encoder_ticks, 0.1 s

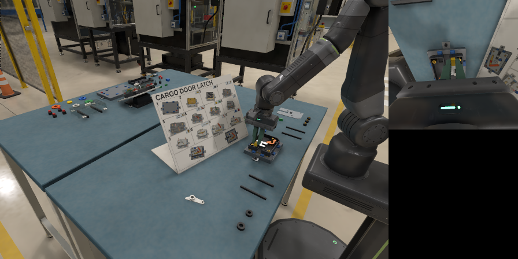R joints -37 25 114 0 41 -55, 369 150 70, 0 1 -100, 100 2 0, 10. Torso joints 487. Base. Camera 141 887 553, 51 -69 -52, -80 -60 2
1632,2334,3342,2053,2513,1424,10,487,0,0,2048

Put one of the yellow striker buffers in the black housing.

1633,2340,3342,2051,2512,1430,0,487,0,0,2048
